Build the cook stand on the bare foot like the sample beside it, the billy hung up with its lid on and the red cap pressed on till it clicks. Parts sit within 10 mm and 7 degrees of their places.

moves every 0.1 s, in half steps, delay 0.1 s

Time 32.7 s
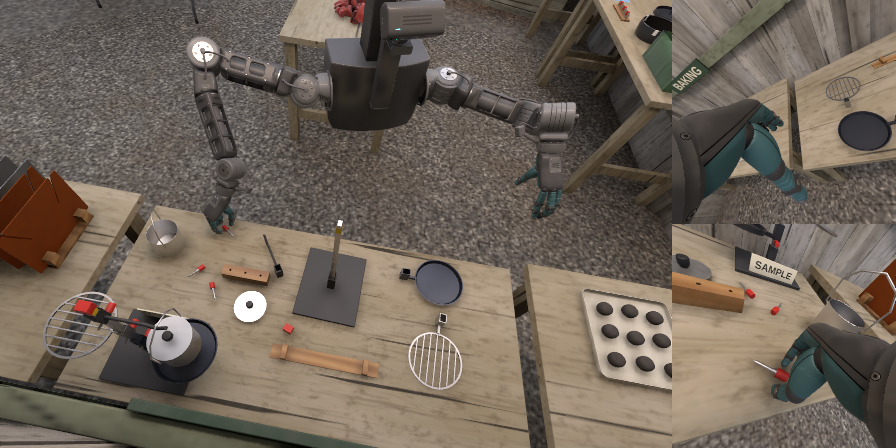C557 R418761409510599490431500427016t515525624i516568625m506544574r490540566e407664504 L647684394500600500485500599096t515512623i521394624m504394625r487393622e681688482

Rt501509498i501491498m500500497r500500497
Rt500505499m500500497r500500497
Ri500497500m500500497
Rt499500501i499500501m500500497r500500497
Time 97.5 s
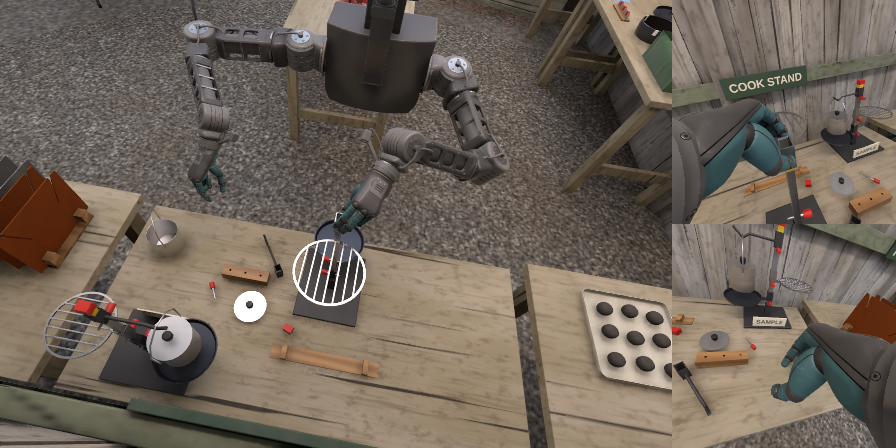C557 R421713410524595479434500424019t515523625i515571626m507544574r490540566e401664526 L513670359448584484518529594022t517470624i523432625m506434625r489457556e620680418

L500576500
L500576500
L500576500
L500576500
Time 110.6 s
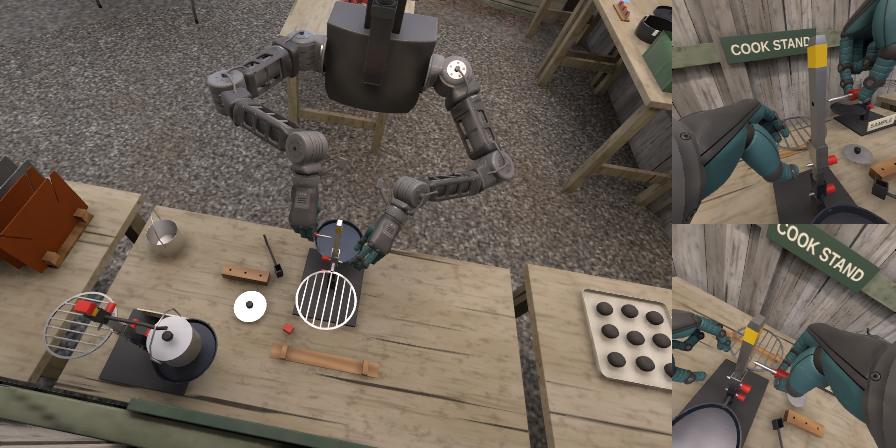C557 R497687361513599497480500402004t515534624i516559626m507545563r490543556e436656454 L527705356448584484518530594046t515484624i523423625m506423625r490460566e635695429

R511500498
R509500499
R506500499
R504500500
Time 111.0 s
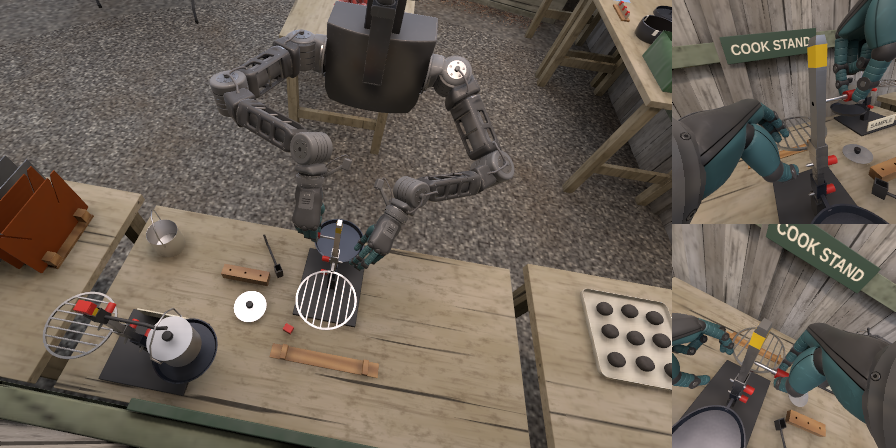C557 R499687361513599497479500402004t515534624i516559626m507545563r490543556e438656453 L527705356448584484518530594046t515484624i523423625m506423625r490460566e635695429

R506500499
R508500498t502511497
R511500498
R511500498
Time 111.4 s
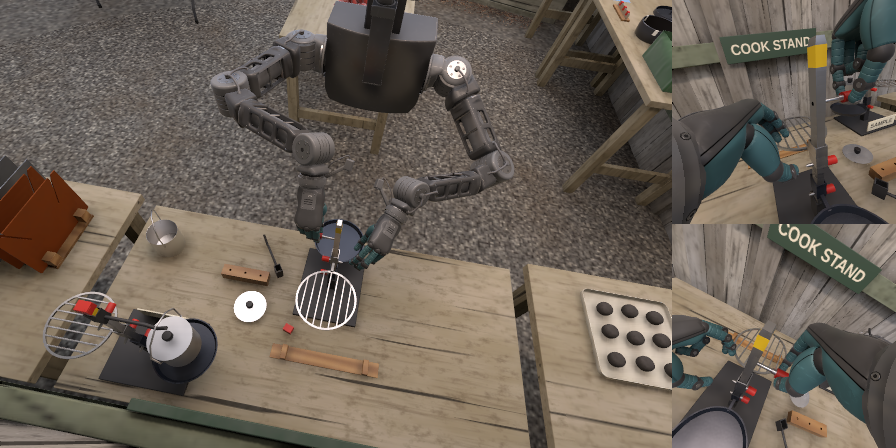C557 R500687360513599497479500402004t516533624i516559626m507545563r490543556e439656452 L527705356448584484518530594046t515484624i523423625m506423625r490460566e635695429

R511500498
R511500498
R511500498
R512500497
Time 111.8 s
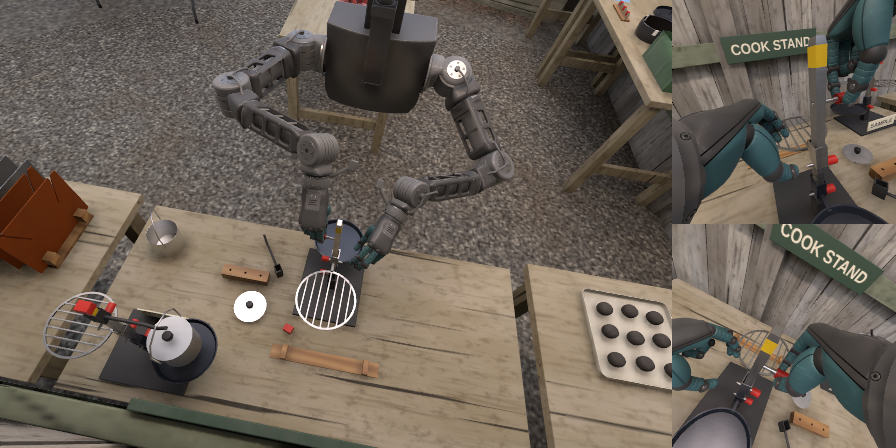C557 R503687360513599497479500402004t516533624i516559626m507545563r490543556e440656451 L527705356448584484518530594046t515484624i523423625m506423625r490460566e635695429

R512500497
R511500498
R509498499
R508498498
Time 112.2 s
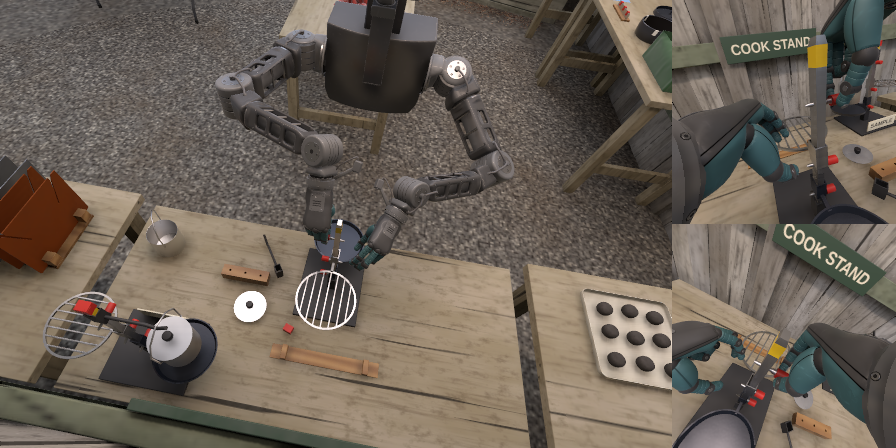C557 R505687360513599497479500402004t516533624i516559626m507545563r490543556e442656450 L527705356448584484518530594046t515484624i523423625m506423625r490460566e635695429

R508500498
R508500498
R504500500
hold
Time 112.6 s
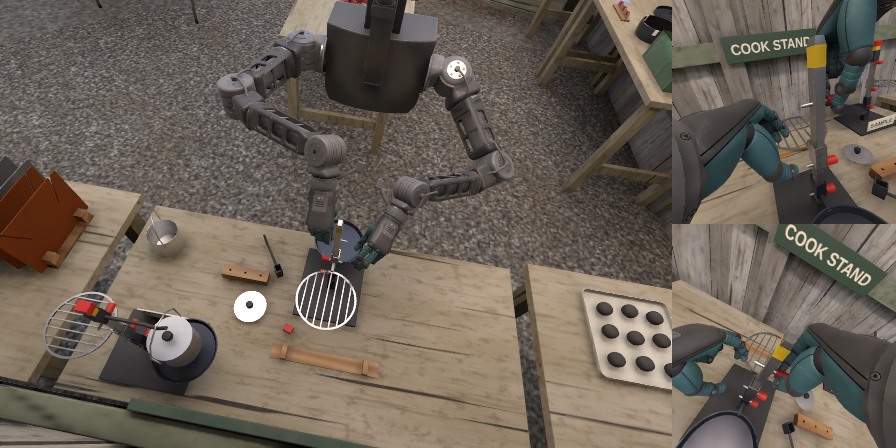C557 R506687359513599497479500402004t516533624i516559626m507545563r490543556e443655450 L527705356448584484518530594046t515484624i523423625m506423625r490460566e635695429

R500500500
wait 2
Rt501506498i501494498
Rt501500500i500499500
Rt500498500i500502500
Rt500496500i500504500
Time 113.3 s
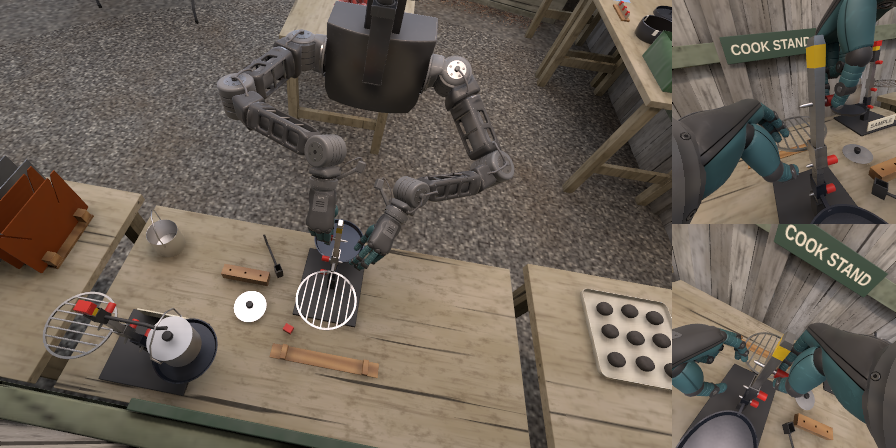C557 R506687359513599497479500402006t516532624i516561626m507545563r490543556e443656450 L527705356448584484518530594046t515484624i523423625m506423625r490460566e635695429

Rt500490500i500511500m500500502r500499502
Rt499492500i499510500m500501504r500499505
Ri499506500m500500506r500498506
Rm499500506r500498506
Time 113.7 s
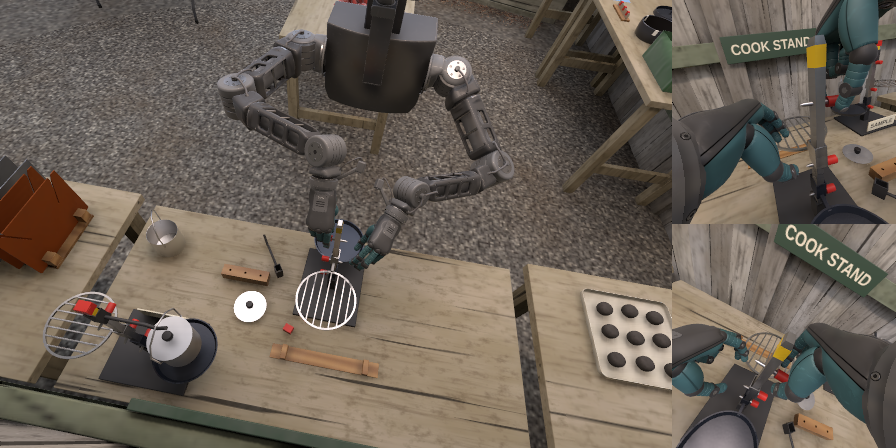C557 R506687359513599497479500402020t515523624i515571626m507545567r490541560e443656450 L527705356448584484518530594046t515484624i523423625m506423625r490460566e635695429

Ri500499500m499499505r500499505
hold
Rm500500502
Rm500500502r500500501
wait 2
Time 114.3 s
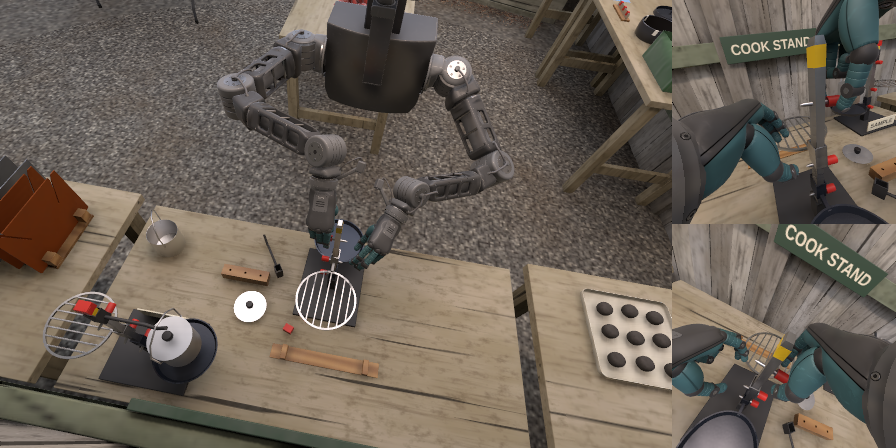C557 R506687359513599497479500402020t515523624i515570626m506544573r490540566e443656450 L527705356448584484518530594046t515484624i523423625m506423625r490460566e635695429

R483494503m500499501
R466490506501500502500
R458486509
R458486509
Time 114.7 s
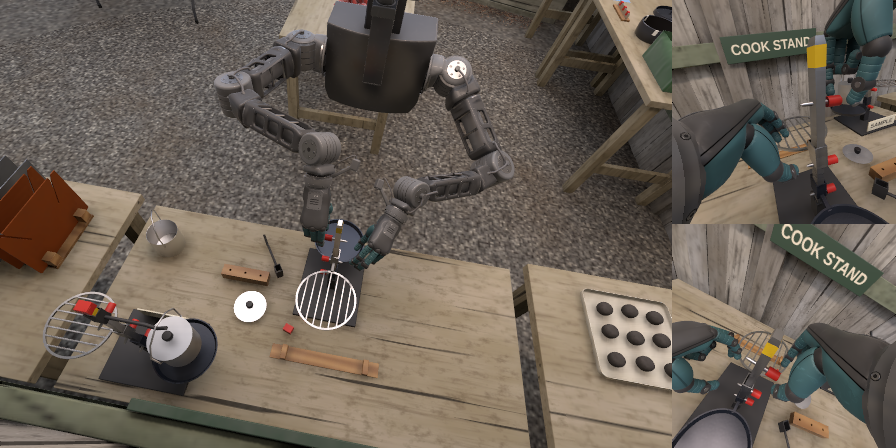C557 R501685360512599497479500402019t515523624i515570626m506543574r490540566e440655452 L527705356447584484518530594046t515484624i523423625m506423625r490460566e635695429

R465488507
R474492506
R486496504
hold
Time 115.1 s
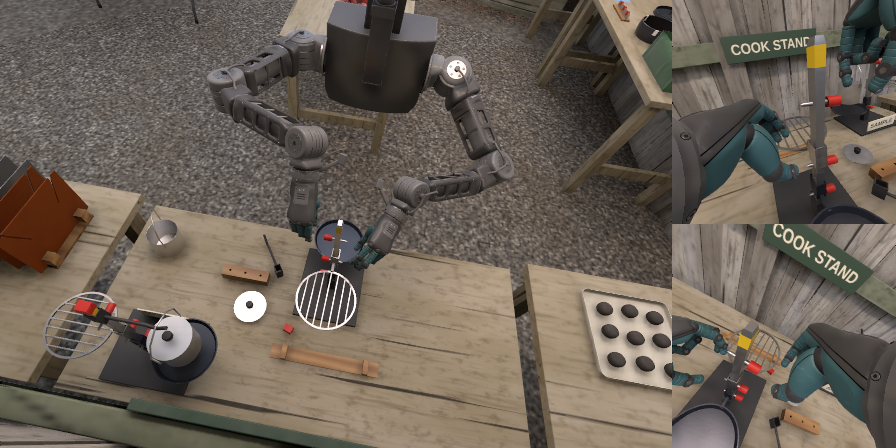C557 R495683362512599497479500402019t515523624i515570626m506543574r490540566e436655455 L527705356447584484518530594046t515484624i523423625m506423625r490460566e635695429

hold
L503490528
L507482559
L511474584
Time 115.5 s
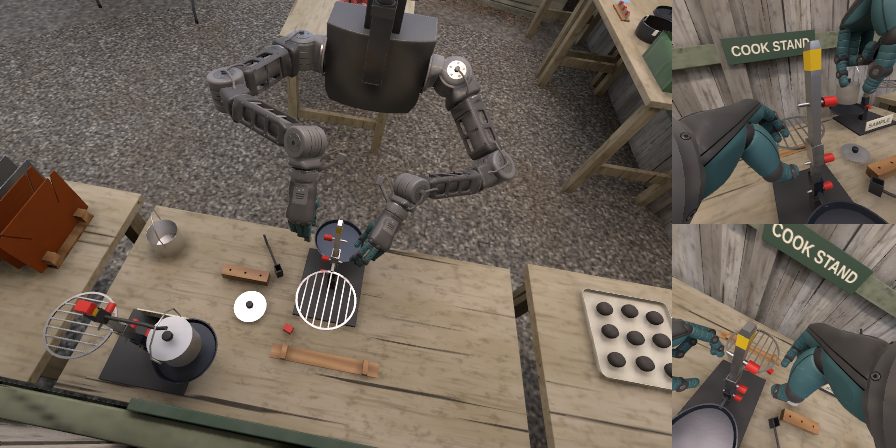C557 R495683361512599497479500402019t515523624i515570626m506543574r490540566e436655454 L528703362447584484518530594046t515484624i523423625m506423625r490460566e638696430

L511470596
L510470594e532492514
L508472584
L507480566
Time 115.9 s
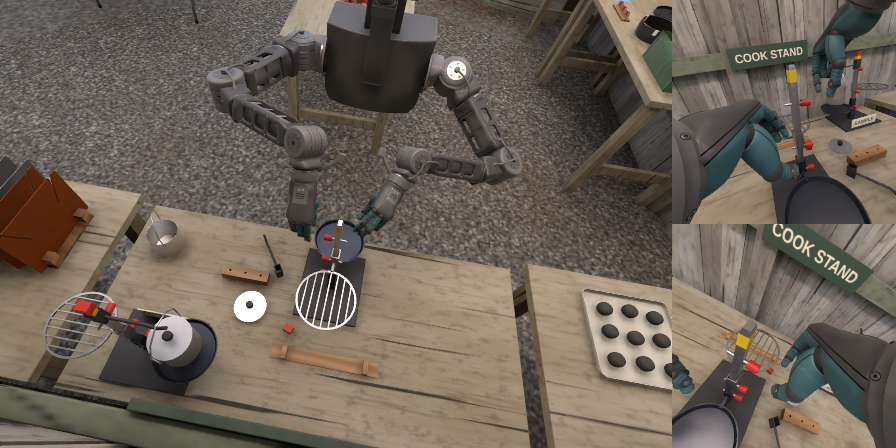C557 R495683362513599498479500402019t515523624i515570626m506543574r490540566e436655454 L530697382448584483518530594046t515484624i523423625m506423625r490460566e644695433

L505486548
L503492524
hold
L500500500
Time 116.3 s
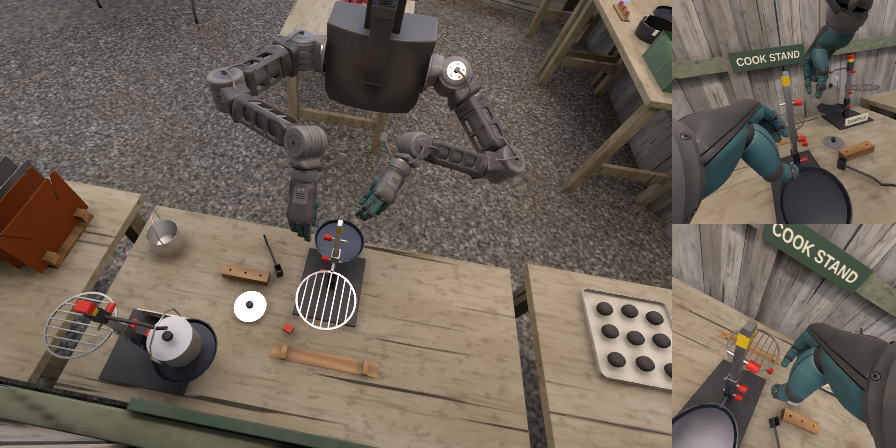C557 R495683362512599498479500402019t515523624i515570626m506543574r490540566e436655454 L531695388448584484518530594046t515484624i523423625m506423625r490460566e645695434

hold
hold
B500494498
B500484495
L494500501 B501473492
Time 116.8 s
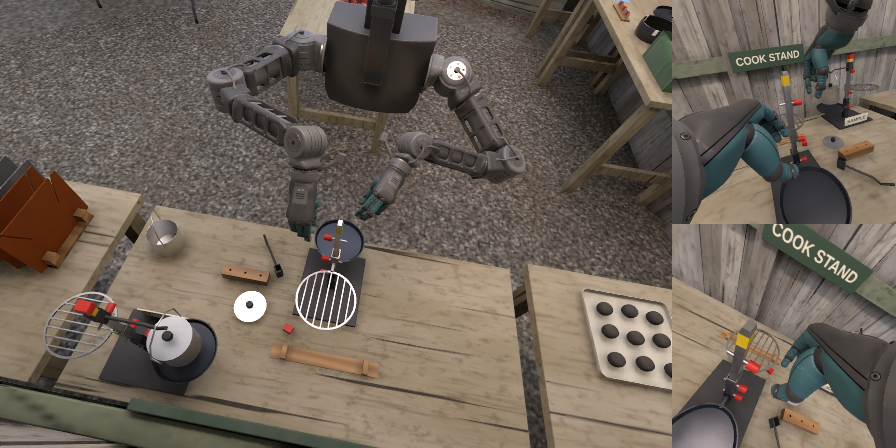C557 R494683362513599497478500402019t515523624i515570626m506543574r490540566e433655456 L530695388448584484519530594046t515484624i523423625m506423625r490460566e642695434

B501462489
B501453486
B503445483
B504440482
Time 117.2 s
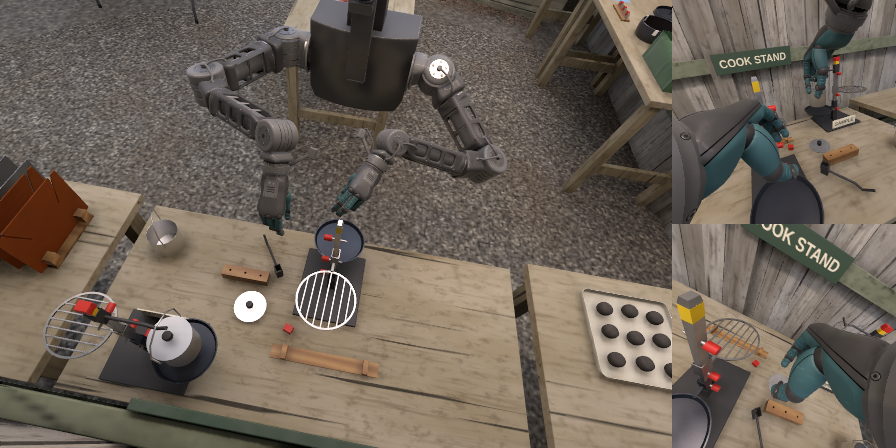C557 R470683367512599497475500403019t515523624i515570626m506543574r490540566e411655464 L507695392447584486522530593046t515484624i523423625m506423625r490460566e619695433

B505436481
B506434480
B506434480
B507437481
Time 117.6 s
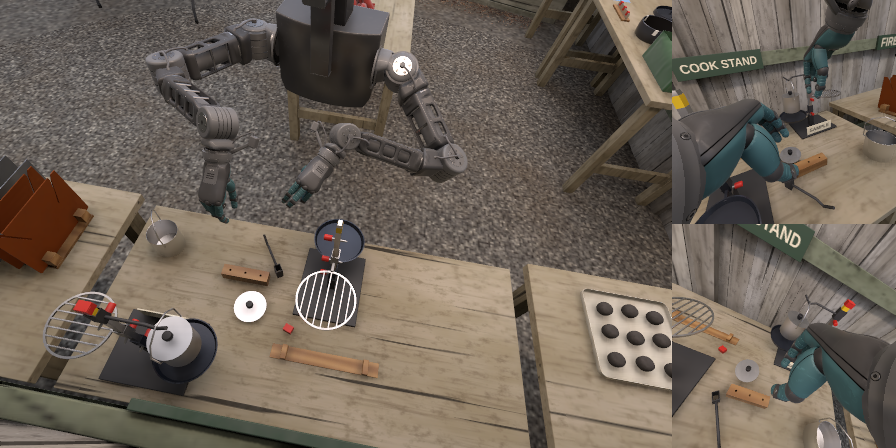C557 R433683375512599496469500405019t515523624i515570626m506543574r490540566e379655475 L471695398446584489528530591046t515484624i523423625m506423625r490460566e586695433

B508441482
B508447483
B508455486
B506464489
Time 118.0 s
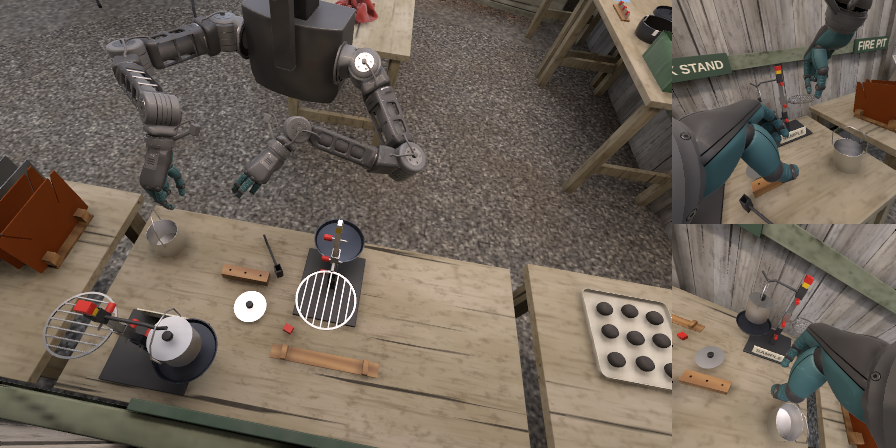C557 R400683384512599496464500407019t515523624i515570626m506543574r490540566e354655485 L439695404446584492532530590046t515484624i523423625m506423625r490460566e557695432

B504474492
B503484495
hold
hold
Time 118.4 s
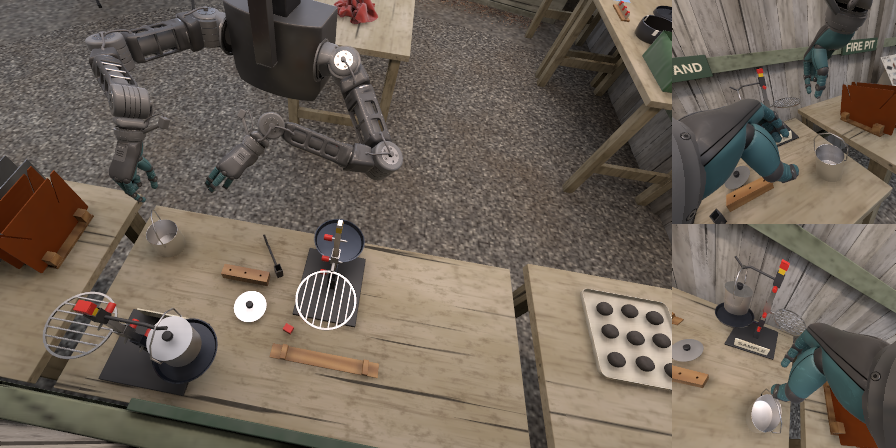C557 R386683387512599495462500408019t515523624i515570626m506543574r490540566e345655489 L426695407446584493534530589046t515484624i523423625m506423625r490460566e548695432

hold
hold
hold
hold
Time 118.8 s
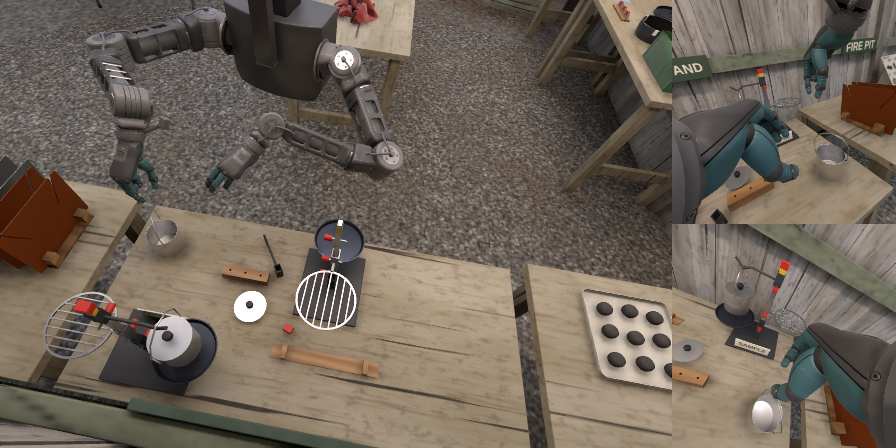C557 R388683387512599495462500407019t515523624i515570626m506543574r490540566e345655489 L428695407446584493534530589046t515484624i523423625m506423625r490460566e548695432

hold
hold
hold
L518512487503492501500
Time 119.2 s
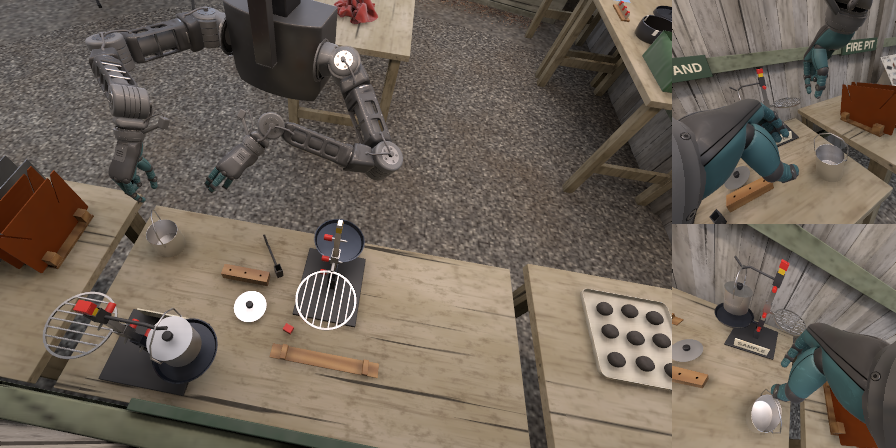C557 R387683387512599495462500407019t515523624i515570626m506543574r490540566e345655489 L427695407446584493534530589046t515484624i523423625m506423625r490460566e548695432

L539526472507482500500
L556538462510474501500
L566544454512470500500
L570546449512468500500
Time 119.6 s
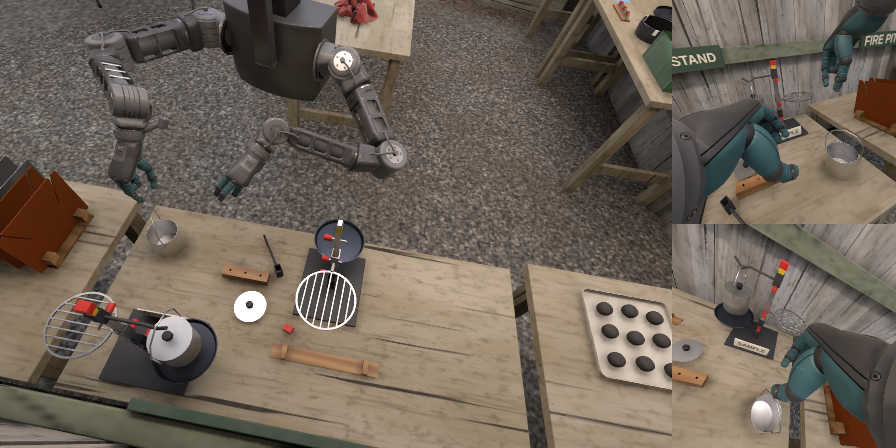C557 R387683387512599495462500407019t515523624i515570626m506543574r490540566e345655489 L436701401446584490521525595046t515484624i523423625m506423625r490460566e556696437

L571548448513466502500e542494524
L571548448513466502500
L571548448512468500500
L571548448512468500500
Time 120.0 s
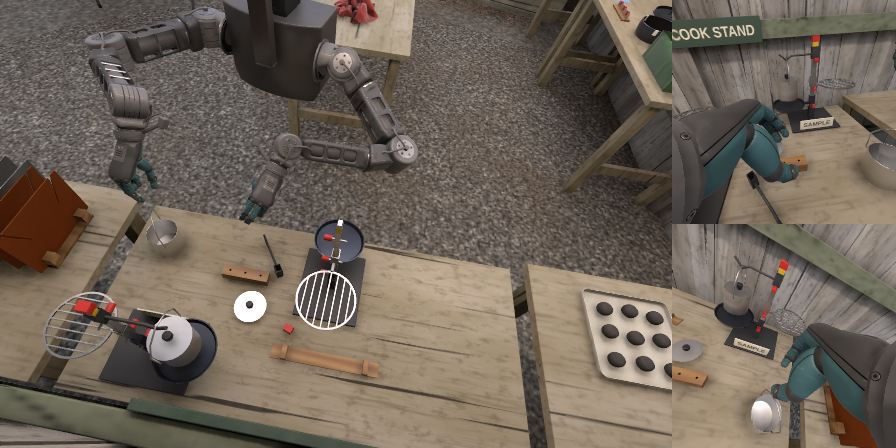C557 R387683387512599495462500407019t515523624i515570626m506543574r490540566e345655489 L452711389448584485496515599046t515484624i523423625m506423625r490460566e564695442

L570548449513466502500
L570548449514466501500
L568552450512468500500
L557560454509472499500e508502509
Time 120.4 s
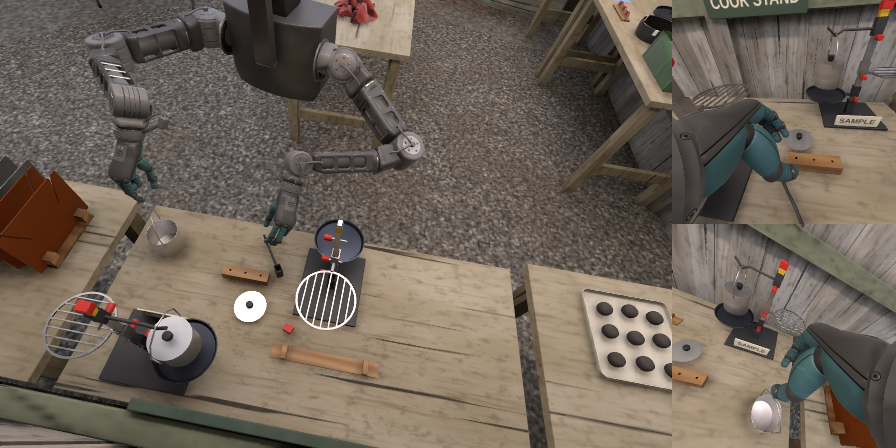C557 R387683387512599495462500407019t515523624i515570626m506543574r490540566e345655489 L467722378452586481472505596046t515484624i523423625m506423625r490460566e568696446

L541570464509478499500e501508506
L521574476507486500500e494518506
L506572487
L499558494500498500500
